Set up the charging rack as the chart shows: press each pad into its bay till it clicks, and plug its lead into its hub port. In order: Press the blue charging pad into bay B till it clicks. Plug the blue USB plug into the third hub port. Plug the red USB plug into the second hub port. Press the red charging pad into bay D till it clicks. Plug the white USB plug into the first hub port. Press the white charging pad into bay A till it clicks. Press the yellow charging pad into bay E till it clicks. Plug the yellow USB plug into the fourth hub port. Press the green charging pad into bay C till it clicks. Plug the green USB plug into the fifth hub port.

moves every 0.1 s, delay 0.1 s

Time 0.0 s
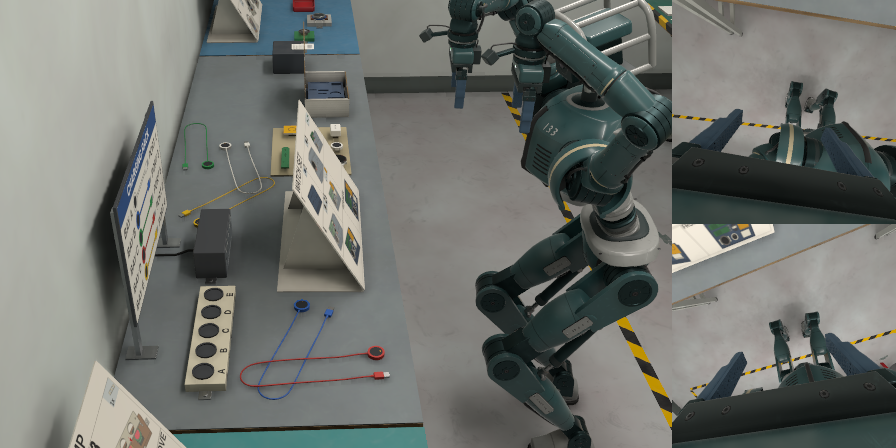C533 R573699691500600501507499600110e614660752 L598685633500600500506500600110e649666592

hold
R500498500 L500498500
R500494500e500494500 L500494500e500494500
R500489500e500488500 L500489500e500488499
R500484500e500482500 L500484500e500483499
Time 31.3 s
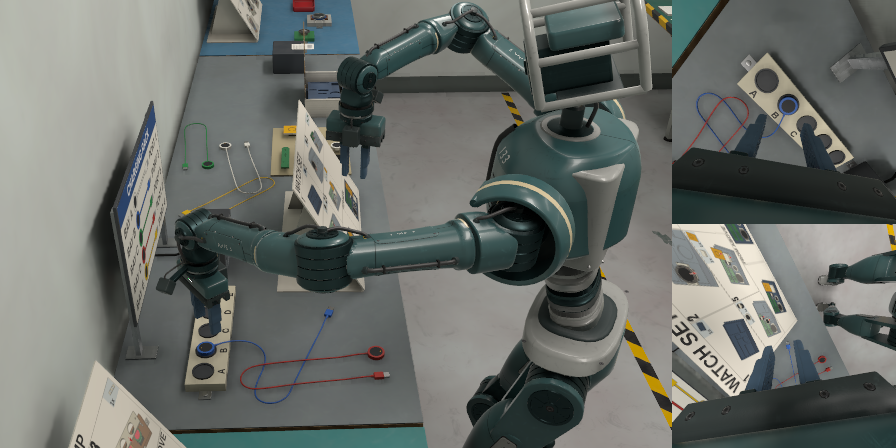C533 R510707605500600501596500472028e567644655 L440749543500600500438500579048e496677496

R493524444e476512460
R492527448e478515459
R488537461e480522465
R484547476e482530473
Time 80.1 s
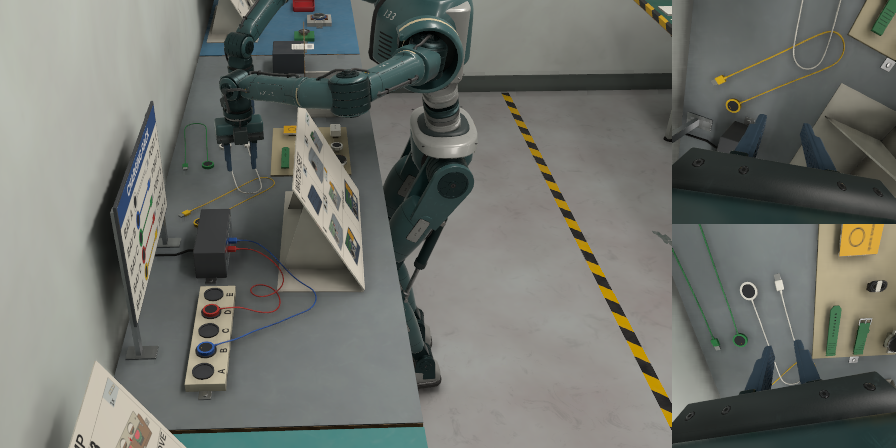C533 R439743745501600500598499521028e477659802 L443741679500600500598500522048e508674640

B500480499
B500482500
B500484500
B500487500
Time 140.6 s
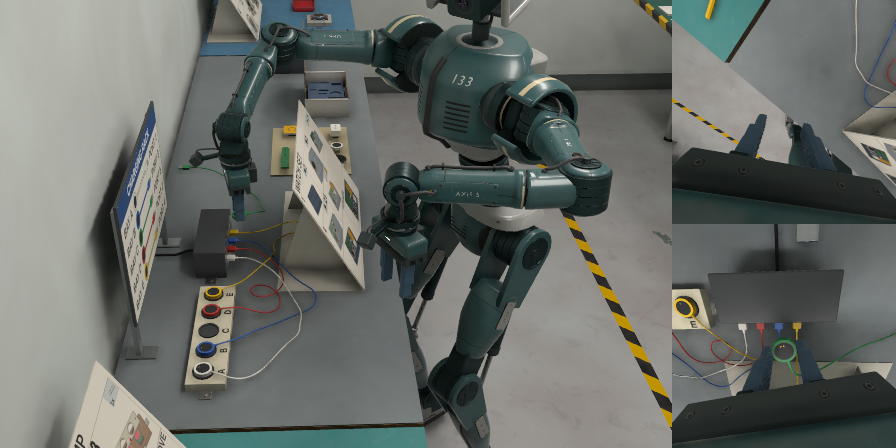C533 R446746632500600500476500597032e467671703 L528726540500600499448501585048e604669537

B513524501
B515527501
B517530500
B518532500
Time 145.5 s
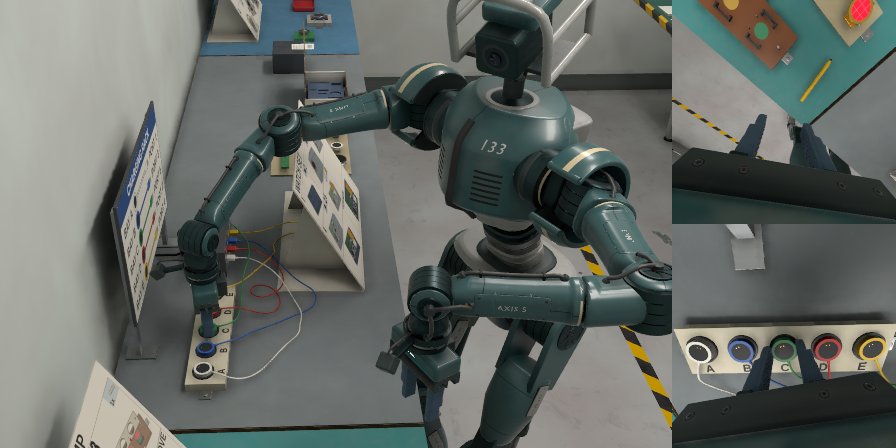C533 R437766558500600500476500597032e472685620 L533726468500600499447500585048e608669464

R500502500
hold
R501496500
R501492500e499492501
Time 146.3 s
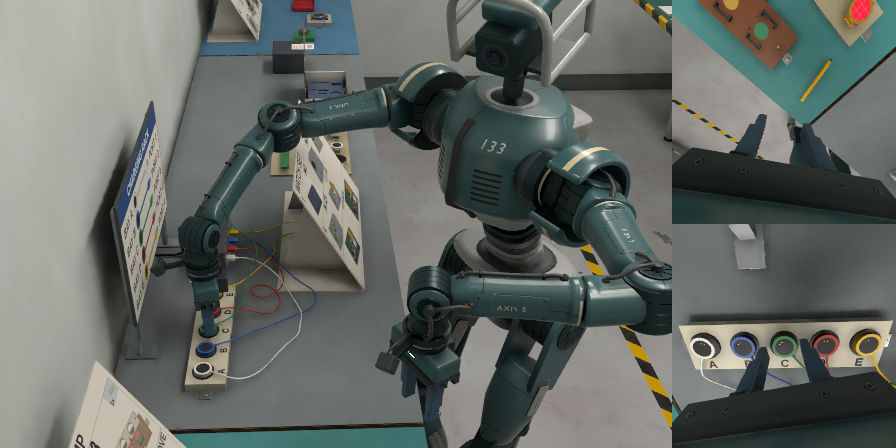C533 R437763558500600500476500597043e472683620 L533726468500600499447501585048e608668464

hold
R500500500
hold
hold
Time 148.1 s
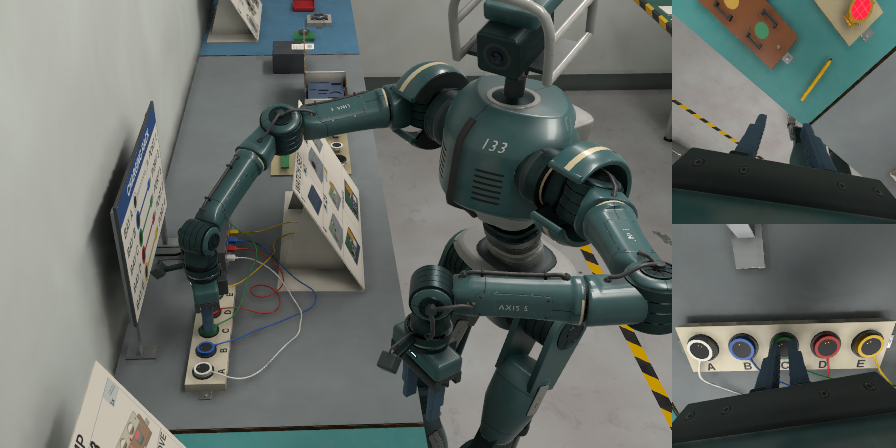C533 R437765558500600500476500597013e472685619 L533726468500600499447500585048e608668464

R502499500500500500535
R504482501500501500516
R504464505499504500500e495475516
R503457514499509500500e495472522
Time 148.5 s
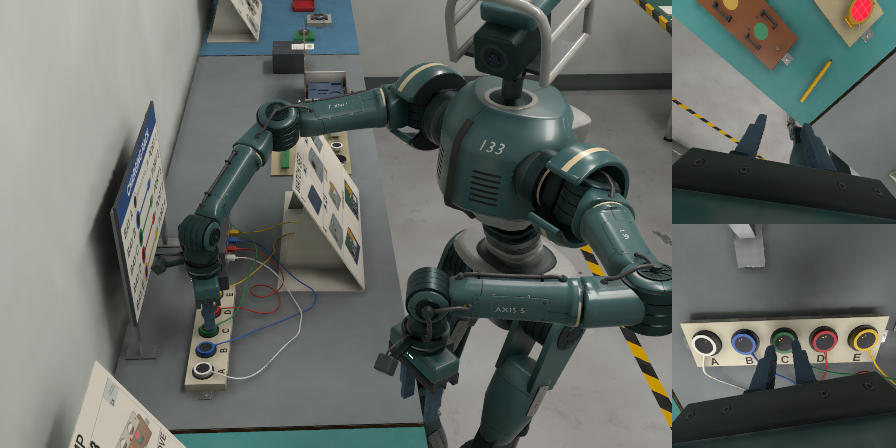C533 R438760558500600500477500597027e472682621 L533726468500600499447501585048e608668464

R499469530500520500500e496477534
R493483545500531499500e497485544
R491490552500535499500e500489548
R490492554500537499500e503491547
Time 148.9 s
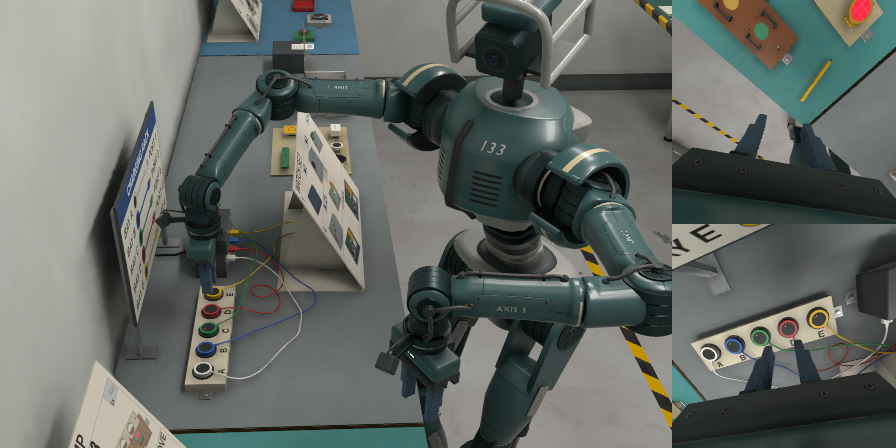C533 R437748573500600500513500599029e470672635 L533726468500600499447500585048e608669464

R490494554500537499500e505493543
R490494553500536500500
R491494553501536500500
R491495550501534499500
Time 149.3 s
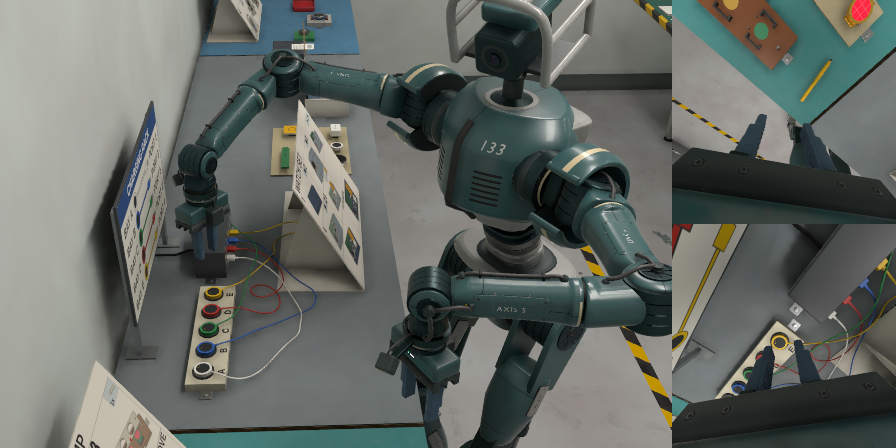C533 R433745597499600500564501577029e472669656 L533726468500600499447500585048e608669464

R492496541500528499500
R494497530500521500500
R497498517501512500500
hold
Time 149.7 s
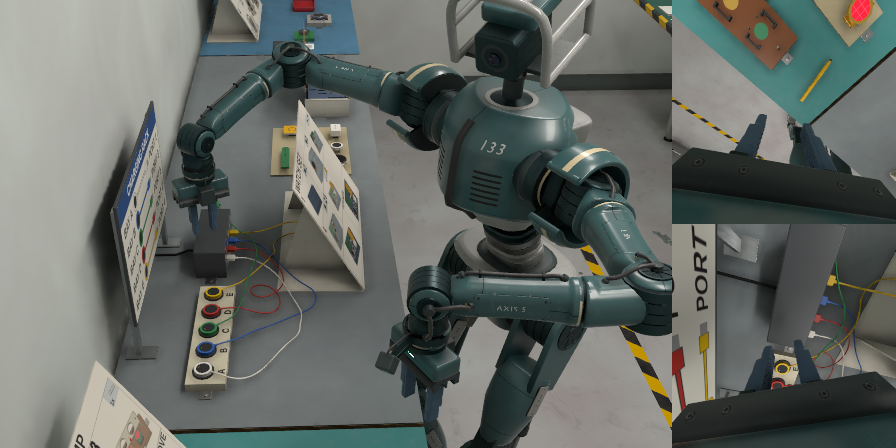C533 R430743613500600500588500547029e477670669 L533726468500600499447500585048e608669464

R500500500500500500500
hold
hold
B498497500
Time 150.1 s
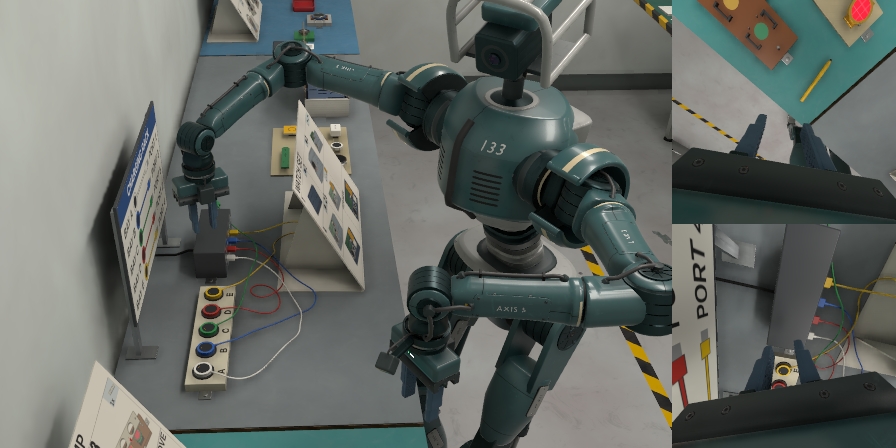C533 R430743614500600500589500546029e477670670 L533726468500600499447501585048e608669464

B495491500
B492485500
B489480500
B486476500
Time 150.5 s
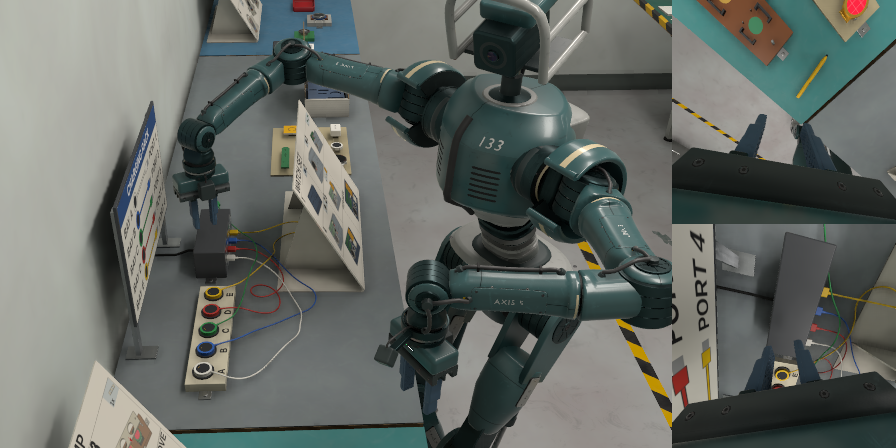C533 R429743619500600500589500546029e477670674 L532726473500600499447500585048e608669468

B484472500
B482469500
B481467499
B480466499
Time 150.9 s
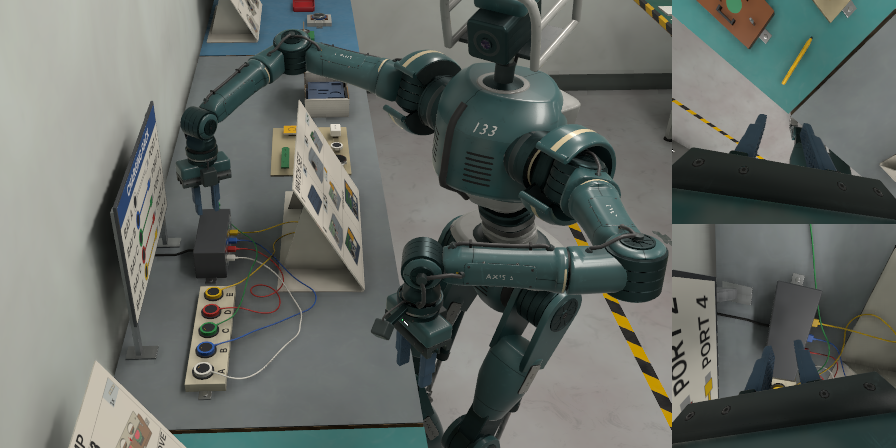C533 R429743634500600500589500546029e476670688 L532726488500600499447500585048e607669482

B480465500
B481466500
B482468500
B483471500
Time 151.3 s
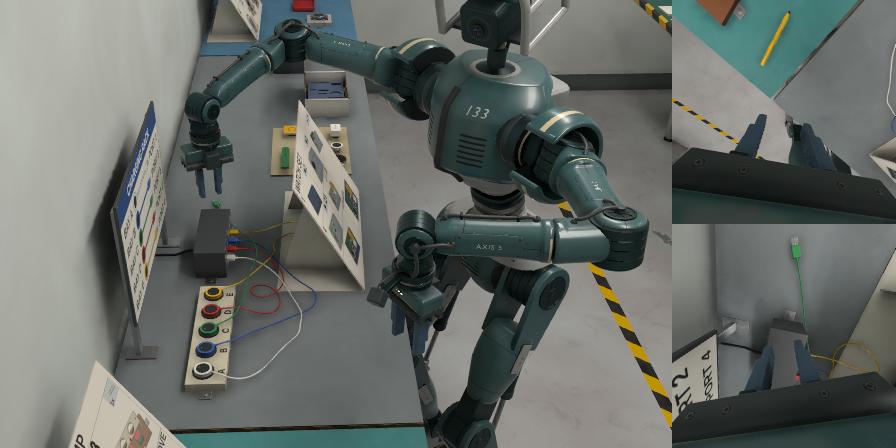C533 R428743652500600500589500546029e476670706 L531726506500600499448501585048e606669499

B485475500
B488479500
B491483500
B494489500
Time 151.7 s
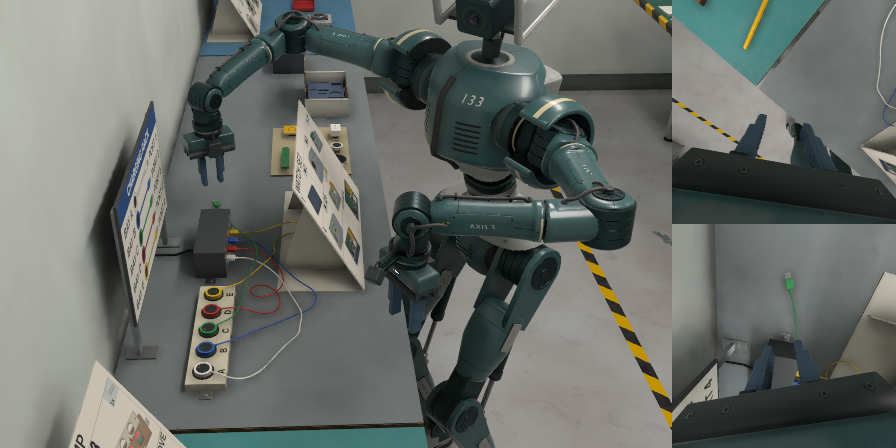C533 R428743664500600500589500546029e475670719 L531726519500600499448501585048e606669513

B497495500
hold
hold
hold
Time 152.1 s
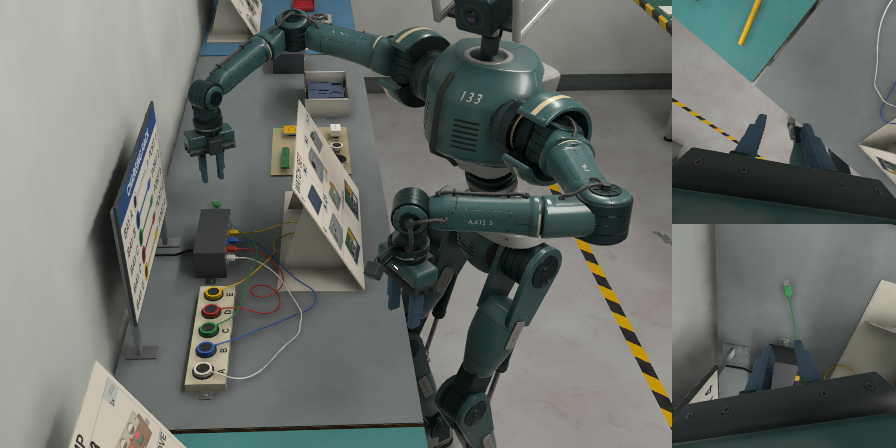C533 R428743666500600500589500546029e475670723 L530726521500600499448501585048e606669516

hold
R499506516
R498512531
R498514536
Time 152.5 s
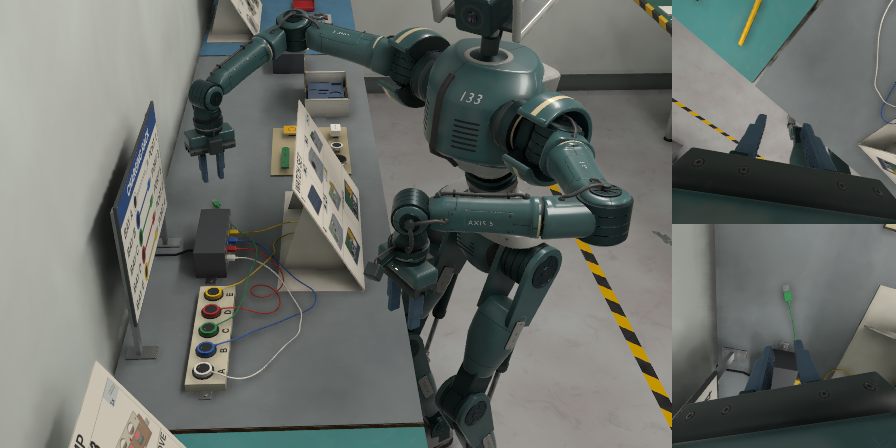C533 R427745671500600500589500546029e476670724 L530726520500600499448500585048e606669516

R498511531
R499506517
hold
hold
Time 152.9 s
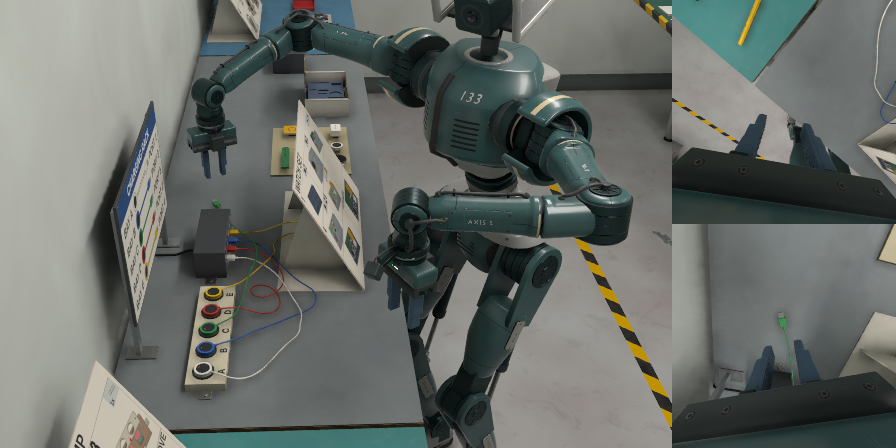C533 R427748681500600500589500546029e480673732 L530726521500600499448500585048e606669516

R500500500
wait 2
R499518502500501500500
R498536503500502500500
R498542503e494509490
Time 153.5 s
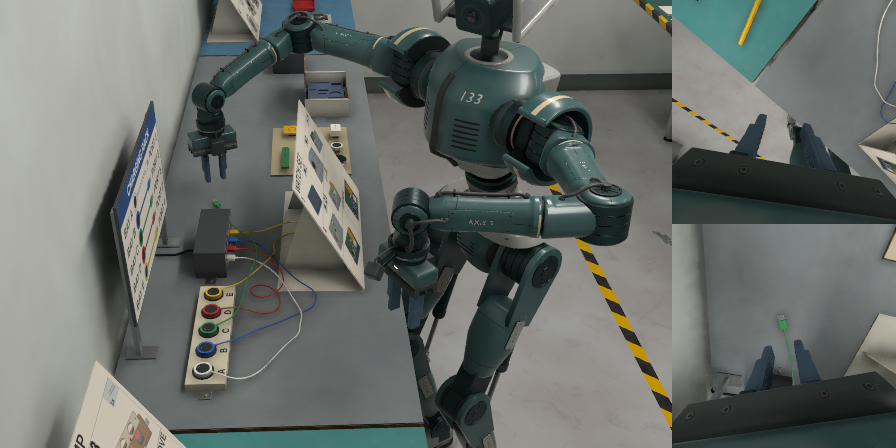C533 R427754682500600500589500545029e479674731 L531726521500600499448500585048e606669516

R498540502
R499531501500501501500
R500521500
R500513500
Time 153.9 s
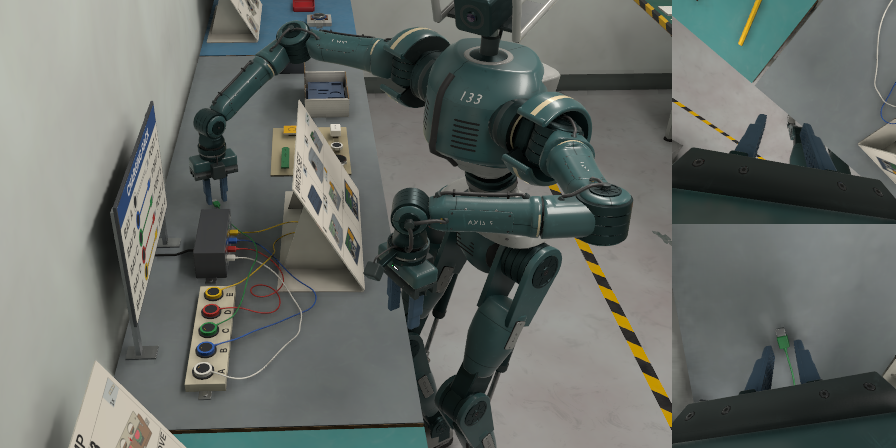C533 R426769683500600500590500544029e477679727 L530726521500600499448501585048e606669516

R500509500
R500505500
hold
hold
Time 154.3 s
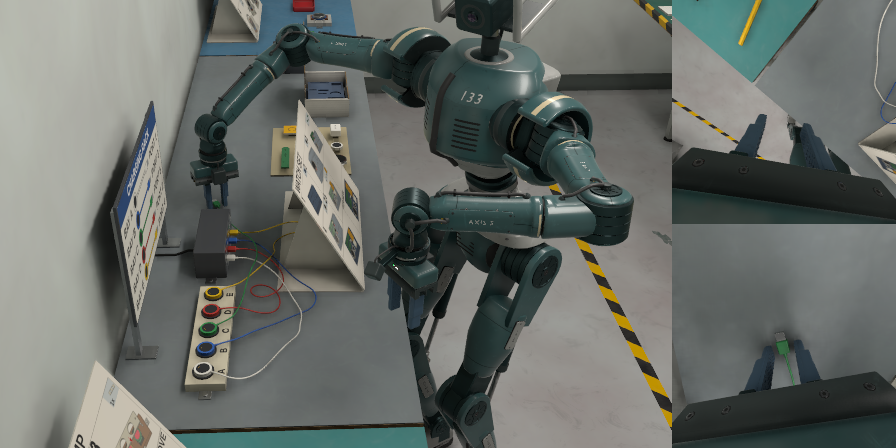C533 R426772683500600500590500544029e476680726 L531726521500600499448500585048e606669516

R500502500
R500500500499500500471
hold
hold
hold
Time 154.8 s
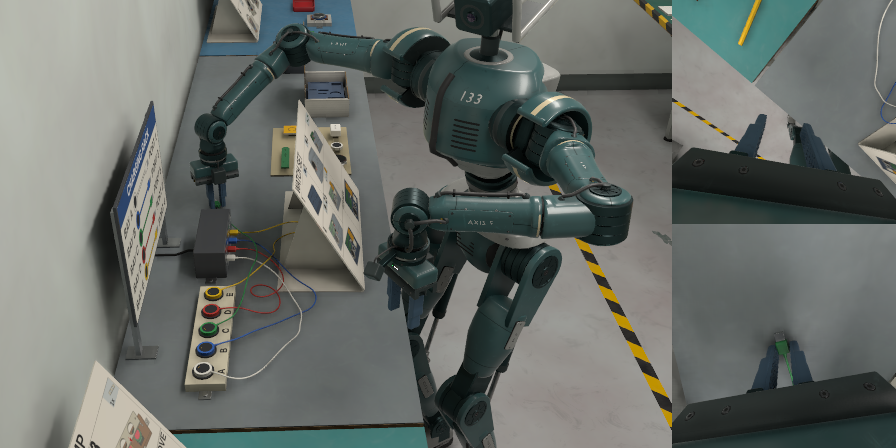C533 R426772683500600500590500544015e476680726 L530726521500600499448501585048e606669516

hold
hold
R500497500
R500483500
R502467499500498500500
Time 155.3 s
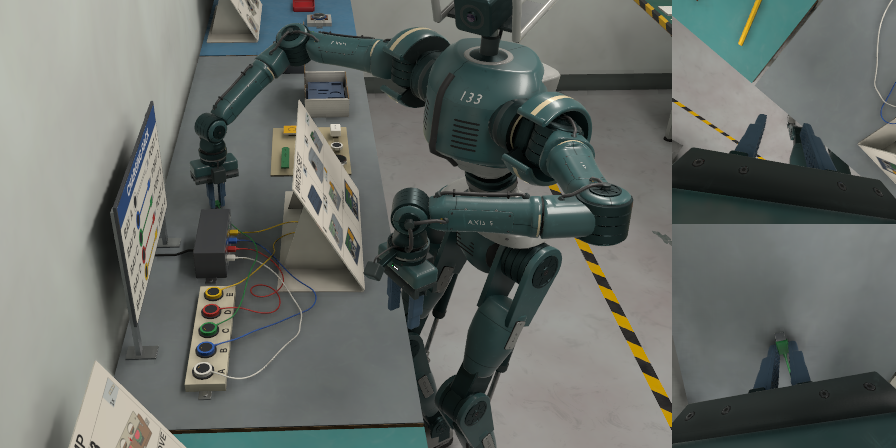C533 R426771683500600500590500544014e476680726 L530726521500600499448501585048e606669516

R511461497500490500500
R523464492501480500500e510485515
R535476485501468500500
R542487477501458500500
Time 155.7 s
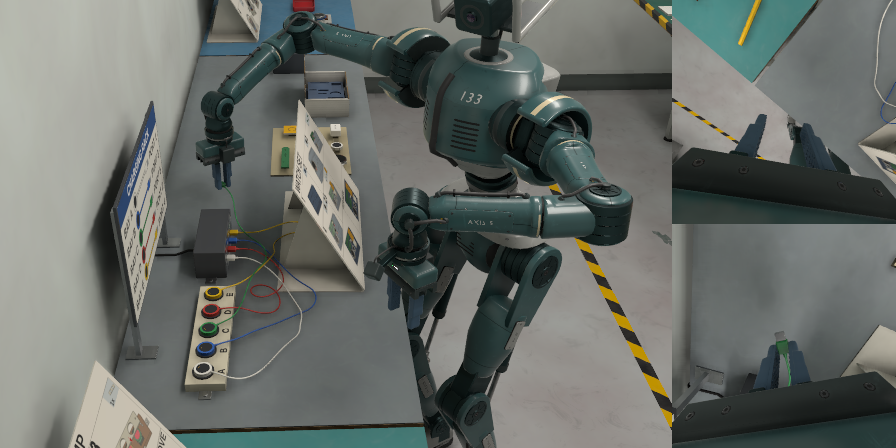C533 R433755680499600500578501562014e480675733 L530726521500600499448501585048e606669516

R537494465500457499500
R527495454500460499500
R517496447500465500500
R509499447500469500500e479494457
